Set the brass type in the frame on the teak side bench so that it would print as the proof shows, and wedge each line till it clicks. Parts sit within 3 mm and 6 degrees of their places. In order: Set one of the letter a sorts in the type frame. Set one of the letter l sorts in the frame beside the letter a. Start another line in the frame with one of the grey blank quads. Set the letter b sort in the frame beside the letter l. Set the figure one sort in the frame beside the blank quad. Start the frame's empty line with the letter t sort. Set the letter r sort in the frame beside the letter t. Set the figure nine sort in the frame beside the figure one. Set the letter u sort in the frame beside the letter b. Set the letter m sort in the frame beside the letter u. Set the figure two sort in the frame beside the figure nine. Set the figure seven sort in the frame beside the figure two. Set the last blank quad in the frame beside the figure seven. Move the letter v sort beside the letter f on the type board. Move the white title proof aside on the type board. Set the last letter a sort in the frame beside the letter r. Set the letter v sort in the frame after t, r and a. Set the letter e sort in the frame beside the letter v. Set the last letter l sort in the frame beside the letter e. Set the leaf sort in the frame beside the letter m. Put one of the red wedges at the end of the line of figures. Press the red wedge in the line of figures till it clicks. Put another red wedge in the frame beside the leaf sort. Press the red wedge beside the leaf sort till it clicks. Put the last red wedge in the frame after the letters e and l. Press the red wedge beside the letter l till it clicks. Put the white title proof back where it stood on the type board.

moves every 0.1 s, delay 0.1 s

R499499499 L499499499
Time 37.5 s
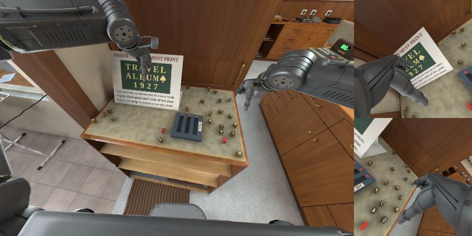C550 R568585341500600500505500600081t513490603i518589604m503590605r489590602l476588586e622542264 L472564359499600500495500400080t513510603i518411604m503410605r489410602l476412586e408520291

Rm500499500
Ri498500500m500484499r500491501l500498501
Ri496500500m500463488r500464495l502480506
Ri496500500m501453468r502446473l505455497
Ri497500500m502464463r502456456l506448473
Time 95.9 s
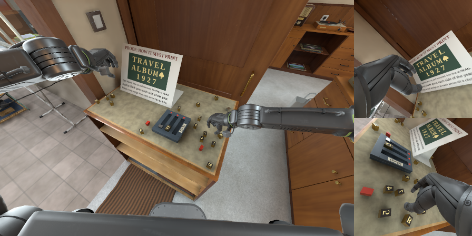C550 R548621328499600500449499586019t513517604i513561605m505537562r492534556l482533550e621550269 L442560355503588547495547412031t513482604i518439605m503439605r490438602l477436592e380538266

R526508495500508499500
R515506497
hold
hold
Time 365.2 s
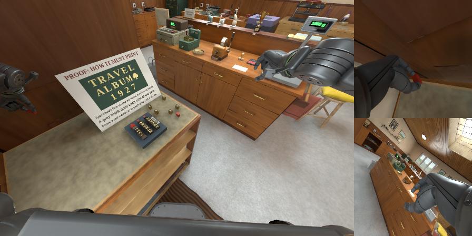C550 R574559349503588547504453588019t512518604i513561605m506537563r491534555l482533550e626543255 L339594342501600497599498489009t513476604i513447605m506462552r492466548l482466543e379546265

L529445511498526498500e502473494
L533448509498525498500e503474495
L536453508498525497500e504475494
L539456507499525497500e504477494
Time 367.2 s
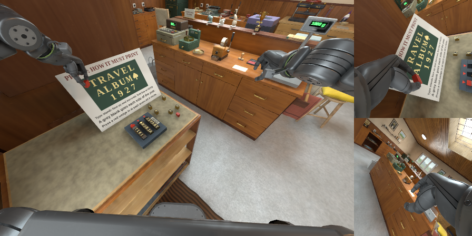C550 R574559349503588547504453588019t512518604i513561605m506537563r491534555l482533550e626543255 L419570348502600492503492400009t513476604i513447605m506462552r492466548l482466543e380533263

L557545496503525498500e502519518
L554550496503525498500e503519519
L550555496503525499500e505518521
L546559496503525498500e507516522
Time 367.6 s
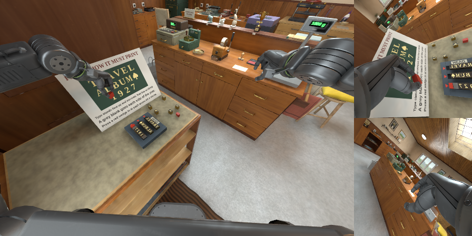C550 R574559349503588547504453588019t512518604i513561605m506537563r491534555l482533550e626543255 L436585347501600494476495403009t513476604i513447605m506462552r492466548l482466543e381539269

L541562497504525499500e509514523
L535563497504525499500e510513523
L528560498503523499500e510518523
L520554498502522499500t502486496i502513496r500499499l500499500e508521519
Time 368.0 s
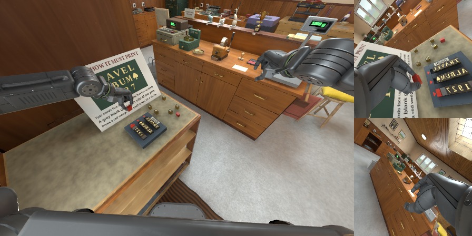C550 R574559349503588547504453588019t512518604i513561605m506537563r491534555l482533550e626543255 L448604347499600498450498413009t513476604i513447605m506462552r492466548l482466543e384543276

L513546499502520499500e506522515
L508537499502518499500
L504524500502512499500
hold
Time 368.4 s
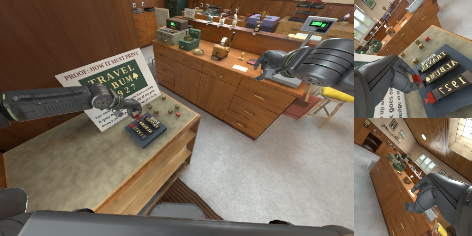C550 R574559349503588547504453588019t512518604i513561605m506537563r491534555l482533550e626543254 L452617347500600499433499426009t513476604i513447605m506462552r492465547l482465543e386549280

L500505499
hold
L500500499500500500500
hold
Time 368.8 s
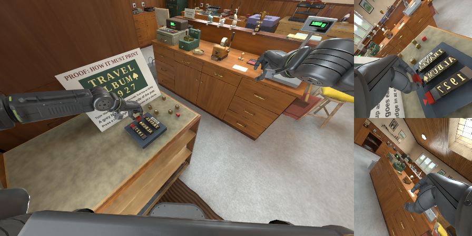C550 R574559349502588547504453588019t512518604i513561605m506537563r491534555l482533550e626543255 L452619347500600500432500427009t513476604i513447605m506462552r492465547l482465543e386549280

hold
L500506499496501504500
L501513498493502508500
L501515498
L501512499
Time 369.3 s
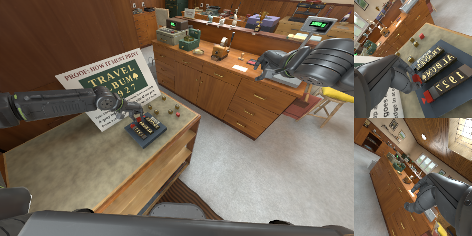C550 R574559349503588547504453588019t512518604i513561605m506537563r491534555l482533550e626543255 L452622346494600495431492428009t513476604i513447605m506462552r492465547l482465543e388549283

L501506500500500501500
L501503500502500499500
L499504499504500496500
L498506497506500495500
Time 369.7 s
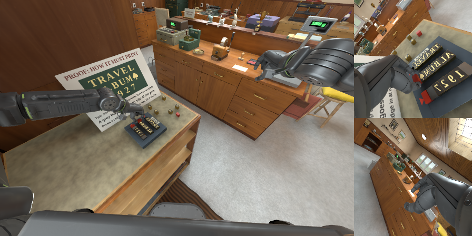C550 R574559349502588547504453588019t512518604i513561605m506537563r491534555l482533550e626543255 L452624347494600495431493428009t513476604i513447605m506462552r492465547l482465543e389550284

L497506497
L499504497503500497500
hold
hold
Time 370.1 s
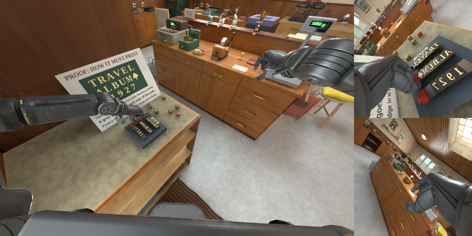C550 R574559349502588547504453588019t512518604i513561605m506537563r491534555l482533550e626543255 L452626346499600500431499428009t513476604i513447605m506462552r492465547l482465543e387552282

L500500499
hold
hold
hold
